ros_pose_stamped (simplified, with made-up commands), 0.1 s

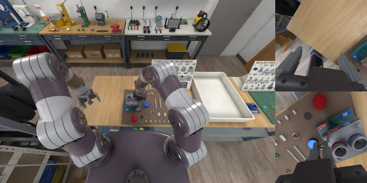R 413 -17 150, -1 -1 -100, 32 95 -1, 12. L 364 332 216, 1 0 -100, 49 -87 0, 94. Base. Head 0 55. Camera 15 2 861, 57 0 -82, 0 -100 0
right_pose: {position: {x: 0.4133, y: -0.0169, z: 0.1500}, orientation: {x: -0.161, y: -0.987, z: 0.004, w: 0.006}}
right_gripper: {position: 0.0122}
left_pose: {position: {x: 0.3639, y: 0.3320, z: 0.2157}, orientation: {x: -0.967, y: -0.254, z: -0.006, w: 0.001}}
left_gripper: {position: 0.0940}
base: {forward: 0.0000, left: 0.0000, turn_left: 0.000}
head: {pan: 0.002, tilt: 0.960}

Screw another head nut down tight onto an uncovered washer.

right_pose: {position: {x: 0.4152, y: 0.0032, z: 0.1502}, orientation: {x: -0.104, y: -0.995, z: 0.001, w: 0.007}}
right_gripper: {position: 0.0082}
left_pose: {position: {x: 0.3639, y: 0.3322, z: 0.2156}, orientation: {x: -0.967, y: -0.254, z: -0.006, w: 0.000}}
head: {pan: 0.000, tilt: 0.960}
